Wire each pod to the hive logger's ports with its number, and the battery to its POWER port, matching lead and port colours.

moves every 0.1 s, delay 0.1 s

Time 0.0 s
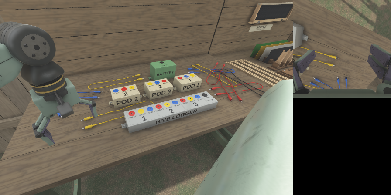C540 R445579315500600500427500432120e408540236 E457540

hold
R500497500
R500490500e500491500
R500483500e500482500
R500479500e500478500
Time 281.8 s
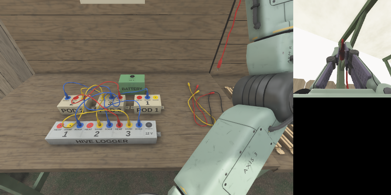C540 R565412381525413544587500451011e562540305 E500540

hold
hold
hold
hold
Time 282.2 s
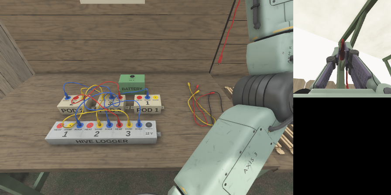C540 R565412381525413544587500451011e562540305 E500540

hold
hold
hold
hold
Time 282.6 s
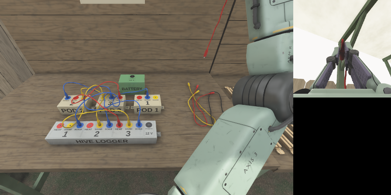C540 R565412381525413544587500451011e562540305 E500540

hold
hold
hold
hold
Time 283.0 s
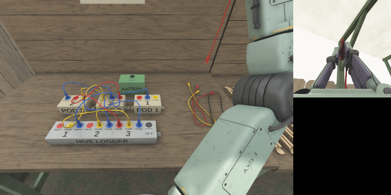C540 R565412381525413544587500451011e562540305 E500540

hold
hold
hold
hold
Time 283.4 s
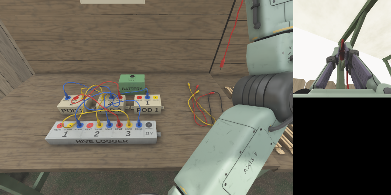C540 R565412381525413544587500451011e562540305 E500540

hold
R491500503
R480500507
R467500512
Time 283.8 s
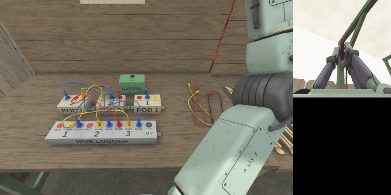C540 R564412381525413544587500451011e561540305 E500540

R460500516
R457500520
R459501524
R464501525
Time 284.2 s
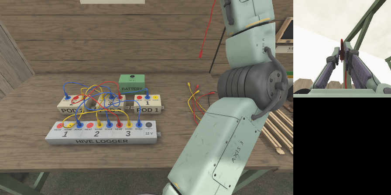C540 R548412388525413544587500451011e554538312 E500540

R471501525
R478502524
R483502522499500500500
R490501514
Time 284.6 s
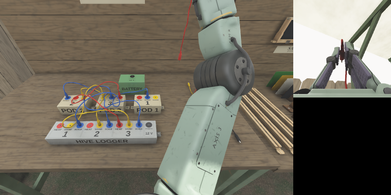C540 R535413398525413543587500451011e542536319 E500540

hold
R501500500
hold
hold
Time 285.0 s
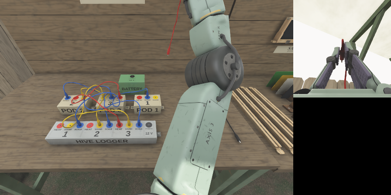C540 R533413402525414544587500451011e538535320 E500540

hold
hold
B499501500
B499503500
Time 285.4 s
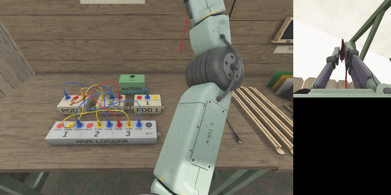C540 R533413402525414544587500451011e538535320 E500540

B499506500
B499510500
R499500500 B499513500
B498516500
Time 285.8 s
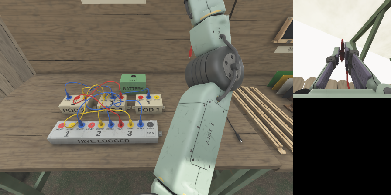C540 R533413402525414544587500451011e538535320 E500540

B498518500
B498521500
B497523500
B497526500
